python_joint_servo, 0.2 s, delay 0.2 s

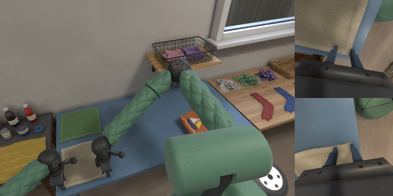R joints 107 2 -113 116 -84 63 24, 494 213 795, 0 0 -100, -100 9 0, 39. L joints 69 85 -78 134 82 -85 -46, 513 431 796, 0 0 -100, -100 8 0, 39. Torso joints 534. Base. Camera -73 221 1714, 71 -29 -64, -39 -92 -1
right.servo_j([1.866, 0.038, -1.967, 2.017, -1.464, 1.100, 0.418])
right.gripper.move(0.039)
left.servo_j([1.207, 1.477, -1.367, 2.332, 1.426, -1.481, -0.796])
left.gripper.move(0.039)
torso.move(0.534)
base.move(0.000, 0.000, 0.000)

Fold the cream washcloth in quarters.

right.servo_j([1.863, 0.040, -1.969, 2.008, -1.462, 1.101, 0.407])
right.gripper.move(0.021)
left.servo_j([1.205, 1.467, -1.367, 2.321, 1.425, -1.480, -0.798])
left.gripper.move(0.021)
